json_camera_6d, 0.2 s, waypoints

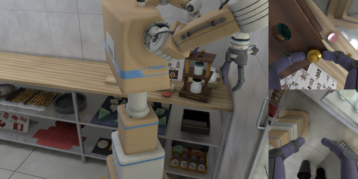R 355 -17 876, 0 87 50, 30 47 -83, 33, tips 0 -25 146, 0 24 147. L 349 -214 1497, 0 87 49, -86 25 -45, 30, tips 0 24 130, 0 -23 130. Base. Camera 838, 0 -87 -49
{"right": {"position": [0.355, -0.017, 0.876], "rotation": [0.955, -0.149, 0.257, 0.297, 0.474, -0.829], "gripper": 0.033, "thumb": [0.000, -0.025, 0.146], "index": [0.000, 0.024, 0.147]}, "left": {"position": [0.349, -0.214, 1.497], "rotation": [0.514, 0.422, -0.747, -0.858, 0.254, -0.447], "gripper": 0.030, "thumb": [0.000, 0.024, 0.130], "index": [0.000, -0.023, 0.130]}, "base": [0.000, 0.000, 0.000]}

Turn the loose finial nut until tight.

{"right": {"position": [0.355, -0.017, 0.875], "rotation": [0.955, -0.149, 0.256, 0.296, 0.474, -0.829], "gripper": 0.033, "thumb": [0.000, -0.026, 0.146], "index": [0.000, 0.024, 0.147]}, "left": {"position": [0.349, -0.214, 1.497], "rotation": [0.516, 0.422, -0.746, -0.857, 0.254, -0.448], "gripper": 0.030, "thumb": [0.000, 0.024, 0.130], "index": [0.000, -0.023, 0.130]}, "base": [0.000, 0.000, 0.000]}
